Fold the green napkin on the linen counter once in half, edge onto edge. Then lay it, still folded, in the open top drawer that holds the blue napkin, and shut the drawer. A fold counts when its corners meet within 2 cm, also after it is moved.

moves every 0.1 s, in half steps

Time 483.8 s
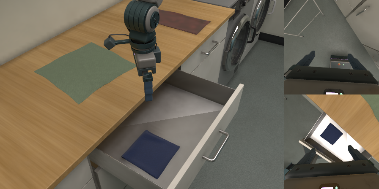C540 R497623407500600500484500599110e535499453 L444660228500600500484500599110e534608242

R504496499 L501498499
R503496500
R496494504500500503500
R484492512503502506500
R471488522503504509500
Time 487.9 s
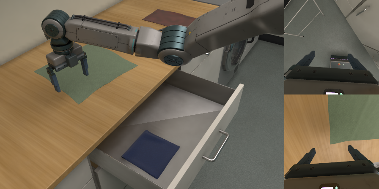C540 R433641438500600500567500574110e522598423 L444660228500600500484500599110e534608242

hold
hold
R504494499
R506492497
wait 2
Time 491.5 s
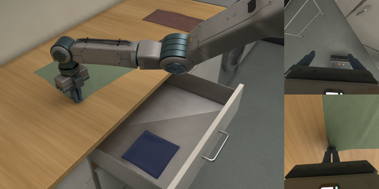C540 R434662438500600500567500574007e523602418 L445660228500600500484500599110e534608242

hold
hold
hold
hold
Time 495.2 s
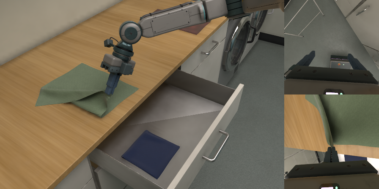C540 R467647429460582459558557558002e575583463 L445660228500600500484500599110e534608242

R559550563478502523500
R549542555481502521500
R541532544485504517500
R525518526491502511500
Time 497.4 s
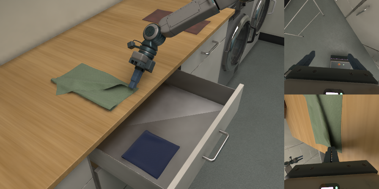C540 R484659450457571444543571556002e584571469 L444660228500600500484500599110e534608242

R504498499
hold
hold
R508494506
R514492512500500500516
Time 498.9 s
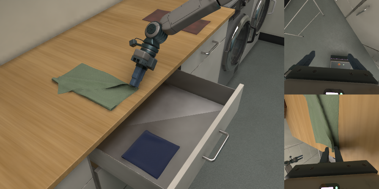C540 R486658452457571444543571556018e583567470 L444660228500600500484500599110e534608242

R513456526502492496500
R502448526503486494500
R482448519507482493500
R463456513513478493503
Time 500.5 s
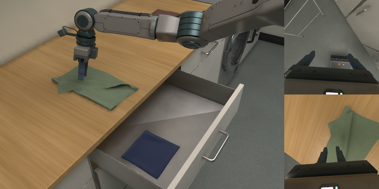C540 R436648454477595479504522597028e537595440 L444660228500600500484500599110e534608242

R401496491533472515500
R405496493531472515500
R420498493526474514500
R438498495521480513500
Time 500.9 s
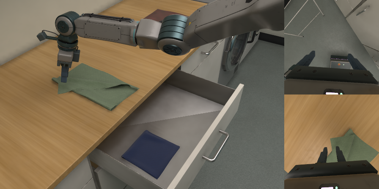C540 R420647453472596491488506599028e523593429 L444660228500600500484500599110e534608242

R461498496515486510503
hold
R494496500
hold
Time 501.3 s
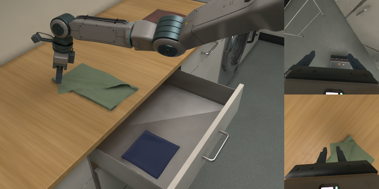C540 R416648453469595494484501599031e519592426 L444660228500600500484500599110e534608242

hold
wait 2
R504496499
hold
hold
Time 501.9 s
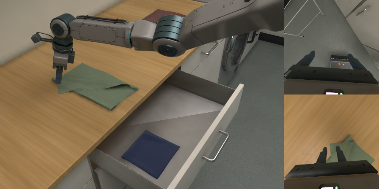C540 R416648453469595494484501599031e519592426 L444660228500600500484500599110e534608242

hold
R503516497
R503536497501498501500
R500552497500496503500
R500556497
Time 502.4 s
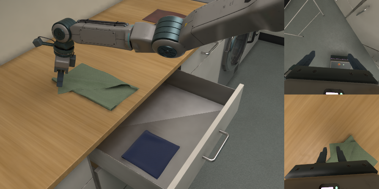C540 R416653453469595494483500598031e518592424 L444660228500600500484500599110e534608242

R500546497
R503536497501498501500
R504524499
R506520497
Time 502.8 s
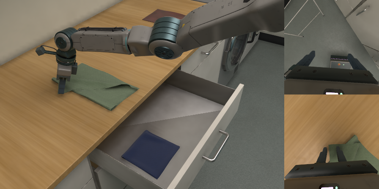C540 R415660453468595494481500598031e516591422 L444660228500600500484500599110e534608242

hold
R503504497
hold
R503502497500500500492
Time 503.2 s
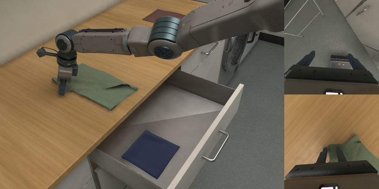C540 R415662453468594494481500598031e515591422 L445660228500600500484500599110e534608242

hold
hold
hold
hold
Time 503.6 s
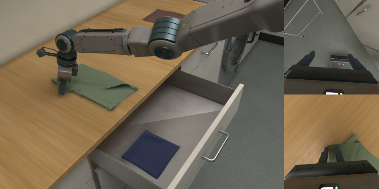C540 R415662453467594494481499598023e516591422 L445660228500600500484500599110e534608243

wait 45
R504502496499500499490
R504502496499500499490
R504502496499500499490
hold
hold
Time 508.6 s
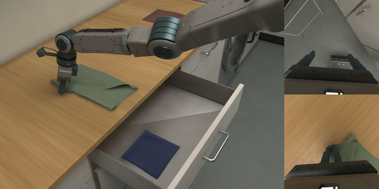C540 R415662453468594494481499598013e515591422 L445660228500600500484500599110e534608242

hold
R504502496500500500495
hold
hold
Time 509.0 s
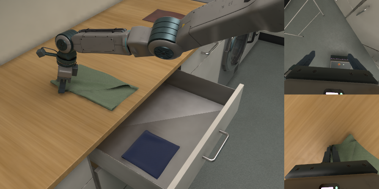C540 R415662453468594495481499598007e516591422 L445660228500600500484500599110e534608242

hold
R504502496499500499495
hold
hold
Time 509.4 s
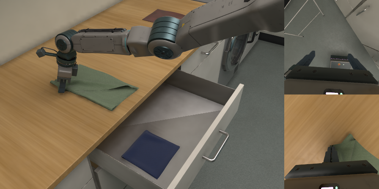C540 R415662453468595494481499598002e515591422 L445660228500600500484500599110e534608242

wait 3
R504500499499502501500
R508482503496506501500
R512462510491512503500
R516444518486516502500
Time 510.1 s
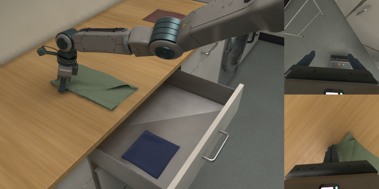C540 R416660453467594493484502599002e517592423 L444660228500600500484500599110e534608242

R519438523483520505500
R519444529480524505500
R517454533480526505500
R514464539477526505500
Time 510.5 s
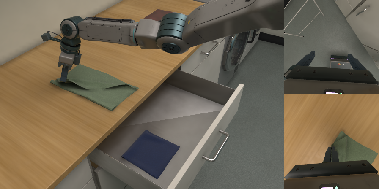C540 R418651458464592488497512599002e522591430 L445660228500600500484500599110e534608242

R513470543477528505500
R513474543477528505500
R513474543479528506500
R514476541477528508500
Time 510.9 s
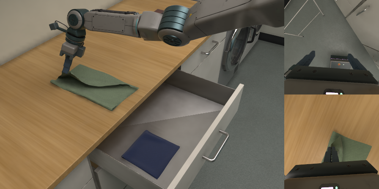C540 R420647465459589482512525596002e524588435 L444660228500600500484500599110e534608242

R514476541478528509500
R514478541478528509500
R514482541480528511500
R516486540480528511500
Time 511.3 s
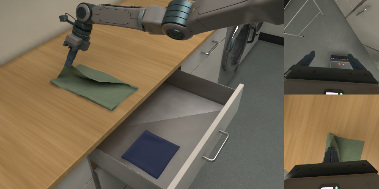C540 R422644473451584478526538589002e527586439 L444660228500600500484500599110e534608242

R517490539481528512500
R519490537480528513500
R519490537481528515500
R517494539482528516500
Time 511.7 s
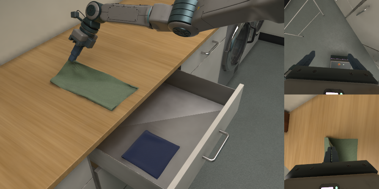C540 R424643480442578478536550579002e532586444 L444660228500600500484500599110e534608242

R514502539485528517500
R513518540488528517500
R511530541491530517500
R510542540494528517500
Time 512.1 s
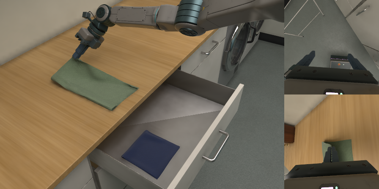C540 R426646487431571483543559568002e537587446 L445660228500600500484500599110e534608242

R507544534498526516500
R508542529502522514500
R506538521505520511500
R505532514505516509500
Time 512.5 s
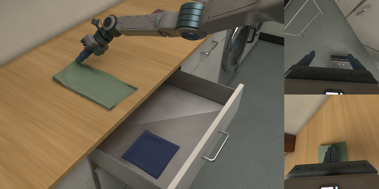C540 R426654492424564492547563562002e537590444 L444660228500600500484500599110e534608242

R504528510505514509500
R504516507
hold
hold
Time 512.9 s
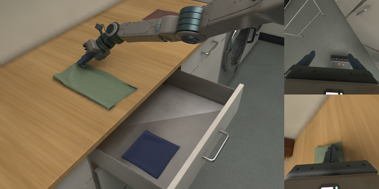C540 R427658494421562498548564560002e537592443 L444660228500600500484500599110e534608242

hold
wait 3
R503494494
hold
hold
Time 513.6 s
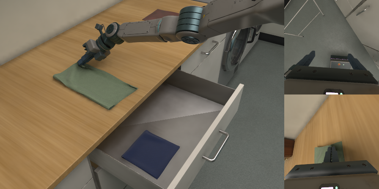C540 R426658494421562498548563560002e537592443 L444660228500600500484500599110e534608242

hold
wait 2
R508494506501504501500
R512492516503508503500
R516492523506510503500
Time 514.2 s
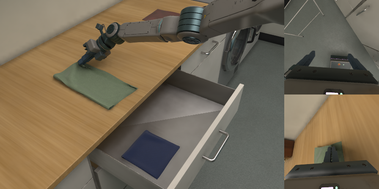C540 R427658495421561500549563560002e538593443 L444660228500600500484500599110e534608242

R516492523506508503516
R512494516504506504500
hold
hold
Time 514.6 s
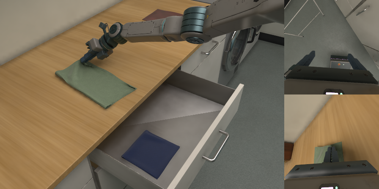C540 R429658499420559505550563559002e541593444 L445660228500600500484500599110e534608242

hold
hold
hold
hold
R506492497
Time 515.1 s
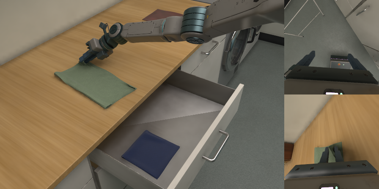C540 R429658499420559505550563559018e541593444 L444660228500600500484500599110e534608242

R520482498
R534470495501500499500
R547458489503504494500
R552450476502506490500
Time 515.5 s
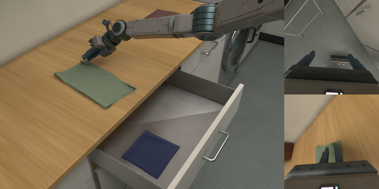C540 R433655499420560506551562559018e550594449 L444660228500600500484500599110e534608242

R549450462502512484500
R544456450502516479505
R536470442501524475500
R530480439498530472508
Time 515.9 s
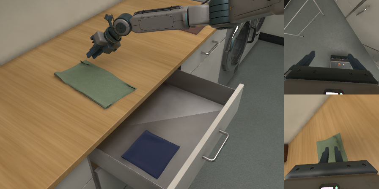C540 R441648490430570514565553554025e564589457 L445660228500600500484500599110e534608242

R529488440497534470500
R529490443494534470504
R527492444491534470500
R527492444490534471503
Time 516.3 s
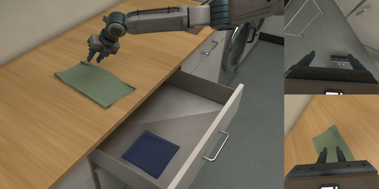C540 R445647481447582524582542538033e564590457 L444660228500600500484500599110e534608242

R527492441488534470500
R526492443487534471503
R526492443485534473500
R526492443484534474503
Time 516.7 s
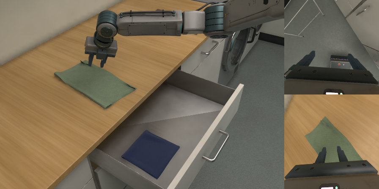C540 R449646471467591525594530517039e559594452 L444660228500600500484500599110e534608242

R527494444481534477500
R526494446479534478503
R526494446478534479500
R524494447479536481500
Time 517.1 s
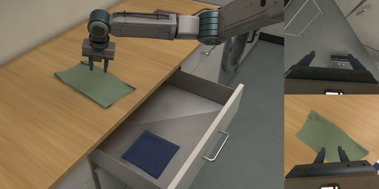C540 R453645462483597519598518495042e554597448 L444660228500600500484500599110e534608242

R524494447478536482500
R524494447476536484505
R524492450475534485500
R523494454476532487500
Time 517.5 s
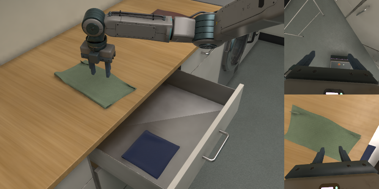C540 R456645454495600508596507473047e550599445 L444660228500600500484500599110e534608242

R520494462482526490500
R514494471486520494500
R509496483492512497500
R505496490
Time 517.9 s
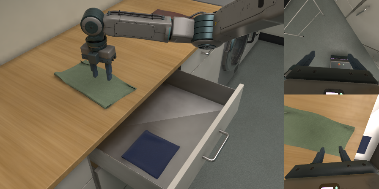C540 R458645450500600500593500462047e549599444 L444660228500600500484500599110e534608242

hold
R503496497
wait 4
R503498500
hold
R503498500
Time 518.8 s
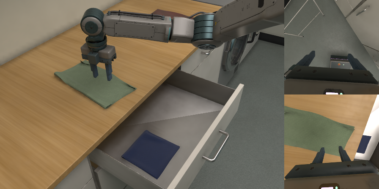C540 R458645449500600500593500462047e549599444 L444660228500600500484500599110e534608242

R503498500
hold
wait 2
R497496508504494499500
R492498518506486497497
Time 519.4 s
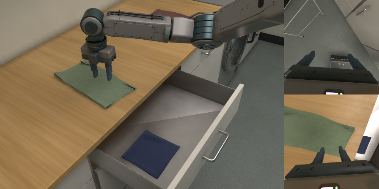C540 R458645451500600501593500464047e549599444 L445660228500600500484500599110e534608242

R482500531510476496500
R477502540514468495500
R473502547519462496500
R471504551520460498497
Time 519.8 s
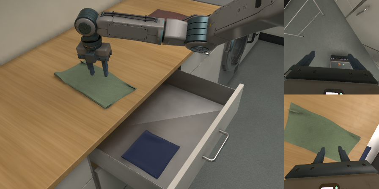C540 R454646456502600508598500479044e543599441 L444660228500600500484500599110e534608242

R471504551520458498500
R473502553521458499500
R471502551520458501500
R471504551520460501495
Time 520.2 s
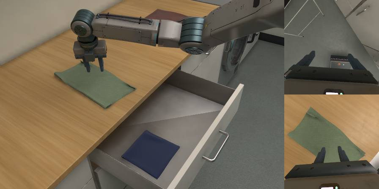C540 R449647467499598520600500506036e539599438 L444660228500600500484500599110e534608242

R470504553520460503500
R470502553520460503500
R471502554520460506500
R473502553520460506496
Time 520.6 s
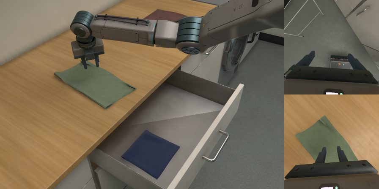C540 R443649476491595530596500529032e536598437 L444660228500600500484500599110e534608242

R473502553518458508500
R471502551518458508500
R470502553518458510500
R470502553518460510496
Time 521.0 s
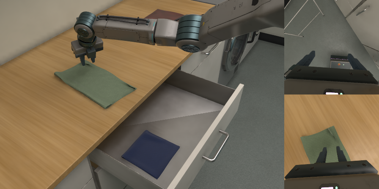C540 R438650485479591536586500551028e536597438 L444660228500600500484500599110e534608242

R471502551517460512500
R473504550517462512500
R473508547514466512500
R475516543511472509500
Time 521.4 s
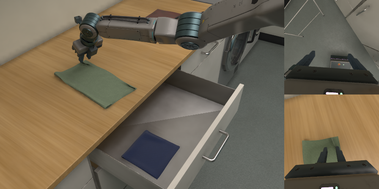C540 R432652493465586537573500569028e536595439 L445660228500600500484500599110e534608242

R476524536507482507500
R479532528504488504500
R482536522
R487534515
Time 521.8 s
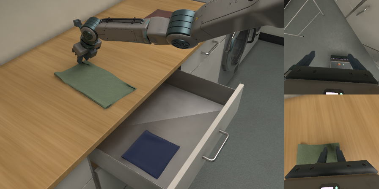C540 R428658499461584536568500574028e529592437 L444660228500600500484500599110e534608242

R493522507
hold
R503498500
hold
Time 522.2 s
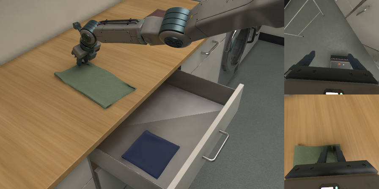C540 R427660500460584536567500574028e524589434 L444660228500600500484500599110e534608242

hold
hold
R503496497500500500489
hold
hold
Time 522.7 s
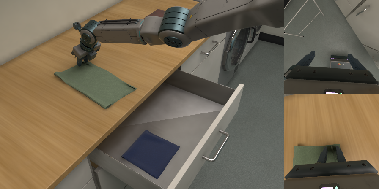C540 R427661500461584536567500574027e524589434 L444660228500600500484500599110e534608242

hold
hold
hold
R504496496500500500492
hold
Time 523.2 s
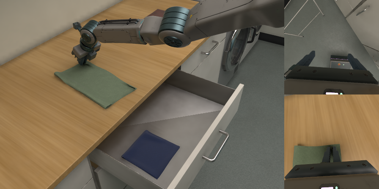C540 R427660500461584536567500574008e524589434 L444660228500600500484500599110e534608242

hold
hold
R504494499501500501495
hold
